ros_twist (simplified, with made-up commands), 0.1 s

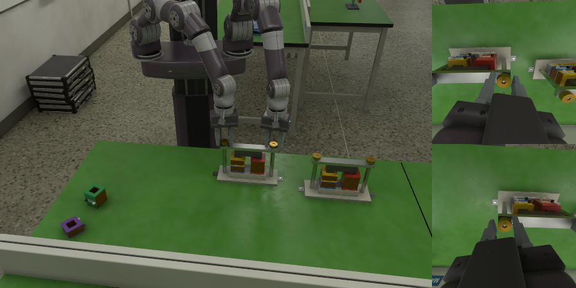R 433 109 163, 0 0 -100, -5 100 0, 37. L 466 287 163, 0 0 -100, 38 93 0, 37. Base. Camera 1566 52 948, -82 2 -58, 4 100 -2

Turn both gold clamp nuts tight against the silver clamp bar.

right_twist: {linear: {x: 0.000, y: 0.000, z: 0.000}, angular: {x: 0.00, y: 0.00, z: 0.00}}
right_gripper: {position: 0.037}
left_twist: {linear: {x: 0.000, y: 0.000, z: 0.000}, angular: {x: 0.00, y: 0.00, z: 0.00}}
left_gripper: {position: 0.037}
cmd_vel: {linear: {x: 0.000, y: 0.000}, angular: {z: 0.00}}
